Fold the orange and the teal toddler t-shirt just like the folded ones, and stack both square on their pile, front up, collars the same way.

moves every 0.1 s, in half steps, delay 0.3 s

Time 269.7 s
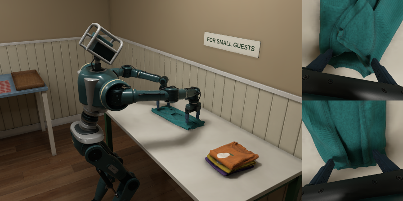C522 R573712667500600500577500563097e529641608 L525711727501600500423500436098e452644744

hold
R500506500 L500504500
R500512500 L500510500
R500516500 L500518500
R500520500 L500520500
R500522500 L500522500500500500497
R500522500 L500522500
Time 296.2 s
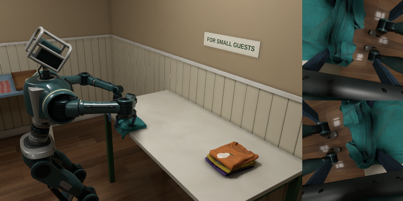C522 R455712644478597510585514550110e466641566 L441711667498597477415486450108e376650715

R498500499 L497500498
hold
hold
hold
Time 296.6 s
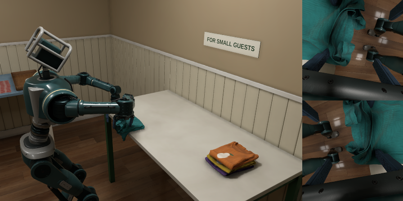C522 R452712642478597510585514550110e466641564 L438711666498597477415486450108e375650716

hold
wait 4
R500506500
R500512500
R500514500
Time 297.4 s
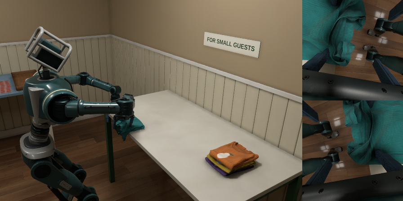C522 R452712642478597510585514550110e466641564 L438711665498597477415486450108e375650716

R502514501
R502512501
R500512500
hold
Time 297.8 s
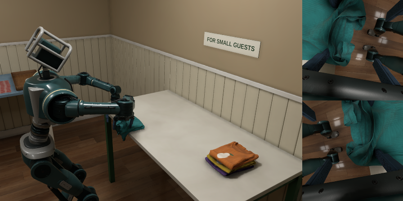C522 R452714642478597510585514550110e466642564 L438711665498597477415486450108e375650716

hold
R500502500
hold
hold
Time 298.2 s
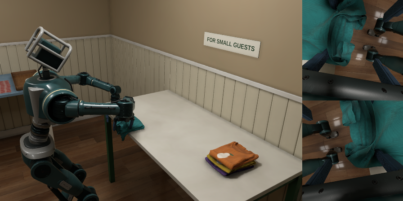C522 R452716642478597510585514551110e466643564 L438711665498597477414486450108e375650716

hold
hold
L501496491
L500492483
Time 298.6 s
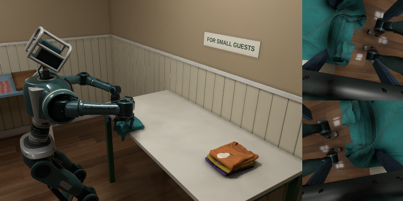C522 R452716642478597510585514550110e466643564 L438711665498597477415486450108e375650716

L492494480
L481498482
L471500482
L467502481
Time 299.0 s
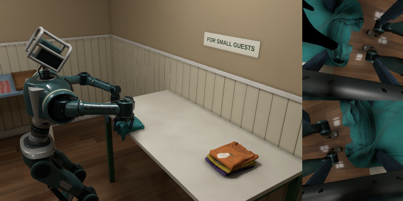C522 R452716642478597510585514550110e466643564 L438710663498597477414486450108e375650716

L465502480
L465504480
L467506481e491498506
L470510481
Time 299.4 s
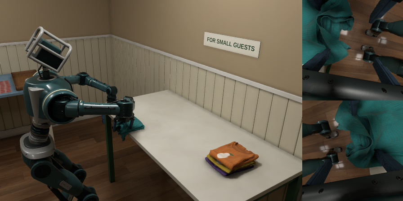C522 R452716642478597510585514550110e466643564 L431710659498597477414486450108e373650717

L470510481
L468510482
L468510482
L468510482
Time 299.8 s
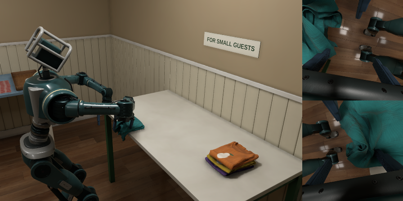C522 R452716642478597510585514550110e466643564 L424712654498597477415486450108e371650718

L476508485
L483506490
L489504495
hold
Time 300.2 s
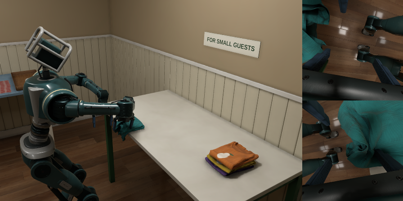C522 R452716642478597510585514550110e466643564 L418714651498597477415486450108e369652719

hold
hold
hold
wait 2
L502498501
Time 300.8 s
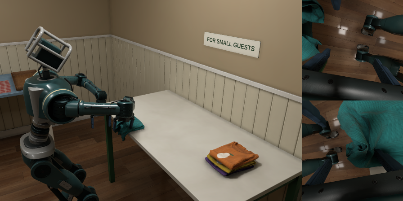C522 R452716642478597510585514550110e466643564 L415714649498597477415486450108e368653719

L504486505503500500500
L506470512504500498490
L513460517506500499500
L521458522507500497485
L530466524505500496500
L538476525504500498494e508480499
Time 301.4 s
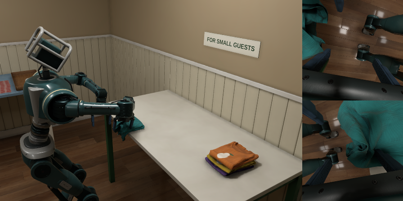C522 R452716642478597510585514550110e466643564 L416710651499598479414488450102e369651720

L547484527502500497500e514482495
L552486530502500497493
L554490531502500497500
L557492534502500497494
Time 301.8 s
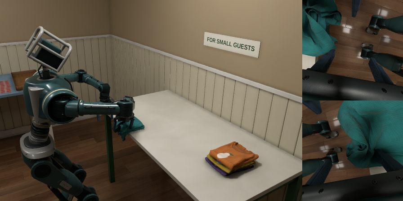C522 R452716642478597510585514550110e466643564 L424703657501598482414491449086e370646720

L557498534502500497500
L555502533501500496495
L559506535501500496500
L561510534504500495494
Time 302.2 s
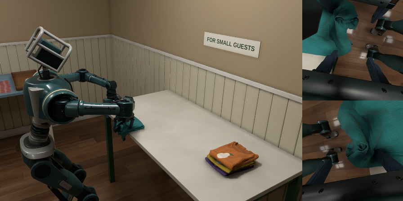C522 R452716642478597510585514550110e466643564 L436701664503599484414494449073e374644718

L560514533e528500478
L552518530502500497495e524500480
L541520525504500495500
L530526519
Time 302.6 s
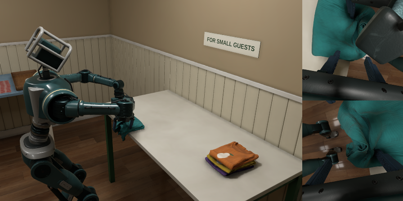C522 R452716642478597510585514550110e466643564 L447702670505599485414497449062e378645714

L521536512
L513548507
L505548504
L503540502
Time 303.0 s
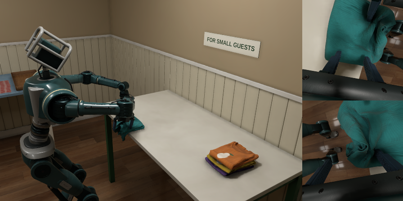C522 R452716642478597510585514550110e466643564 L457708676507599487414500449057e383646710

L502524501
hold
hold
L500506500500500500500
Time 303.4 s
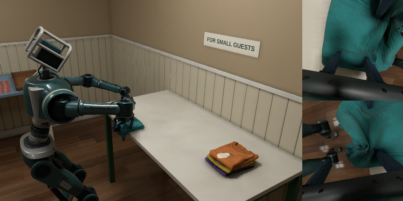C522 R452716642478597510585514550110e466643564 L458717677508599487414500449057e384651708

hold
hold
R499490502
R500478503
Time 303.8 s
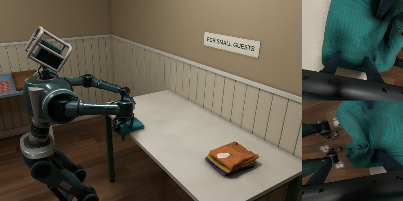C522 R452716642478597510585514550110e466643564 L459717677508599487414500449057e384652708

R498476503
R493478500
R481486492
R473496483e502490487
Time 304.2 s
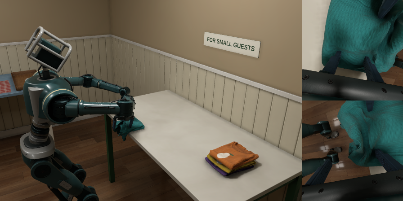C522 R452713643478597510585514550110e466642564 L459717677508599487414500449057e384652708

R468502479e502488487
R468504482e501496488
R468506482
R468506482
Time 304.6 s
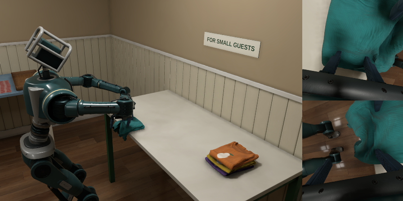C522 R447711640478597510585514550110e466640563 L459717677508599487414500449057e384652708

R470508481
R471512482
R470514483
R470514483
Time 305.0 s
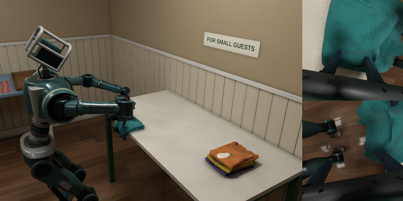C522 R441712637478597510585514550110e467640560 L459717677508599487414500449057e384651708

R470512483
R473512483
R478512486
R483508490e501496498
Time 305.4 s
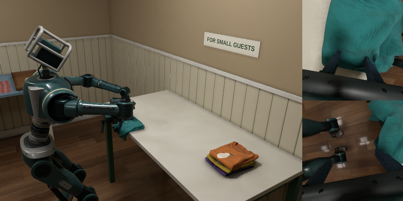C522 R433715632478597510585514550110e467641558 L459717677508599487414500449057e384651708

R492504494
hold
hold
hold
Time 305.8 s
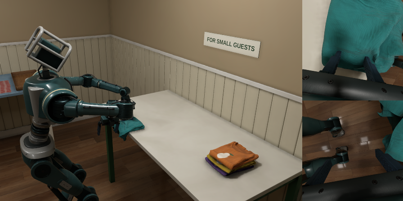C522 R429717629478597510585514550110e467642557 L459717677508599487414500449057e384651708

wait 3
R504484498500500497496
R508468496498500496490
R515458496497500493500
R523454499497498493493
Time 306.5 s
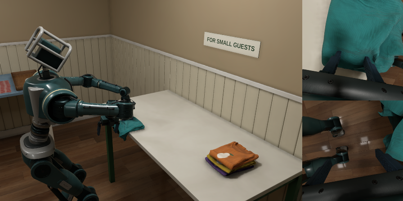C522 R429717629478597510585514550110e467642557 L459717677508599487414500449057e384652708

R529462508499498494500
R534474517501500496493
R543480526502500497500
R554484531502500497493
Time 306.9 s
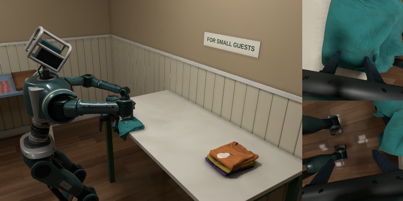C522 R432708629482598508585511551093e467636556 L459717677508599487414500449057e384652708

R559488535502500497500e499492514
R559492535502500497494e499490519
R559496535504500495500
R559502535502500497495
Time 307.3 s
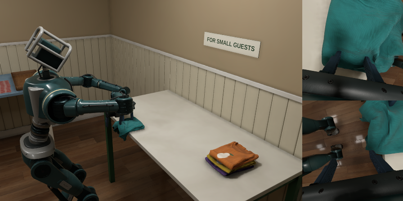C522 R441703634485598510586508551079e467634557 L459717677508599487414500449057e384652708

R559508535502500497500
R560510536502500497494
R560514536502502497500
R554518531502502494495
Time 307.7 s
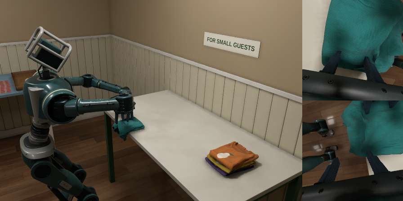C522 R454702641488599511586505551068e467634562 L459717677508599487414500449057e384652708

R541520525
R529526518502500497500
R519538511e497514515
R511550508
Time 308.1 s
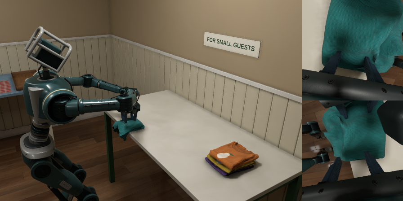C522 R467705649490599512586502551057e466637568 L459717677508599487414500449057e384652708

R506550505
R503542502
R500524500
hold
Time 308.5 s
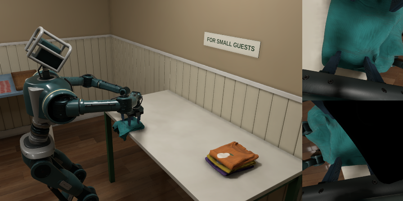C522 R471713652492599513586500551057e465641572 L459717677508599487414500449057e384652708

hold
hold
hold
hold
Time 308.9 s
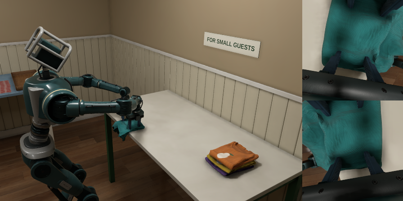C522 R472718652492599514586500551057e464644573 L459717677508599487414500449057e384652708

R506504502 L503504502
R513504507500498500500 L508504506500498500500
R517504510500496500500 L515506511500496500500
R522504514499496502500 L518506513500496500500
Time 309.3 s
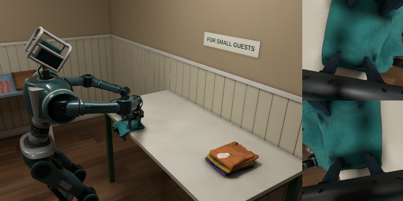C522 R472718652492599514586500551057e464644573 L459717677508599487414500449057e384652708

R524504515499496502500 L519504514500496500500
R524504518500496500500 L521504515500496500500
R524504515500496500500 L521506515500496500500
R522504514500496500500 L519506514500496500500
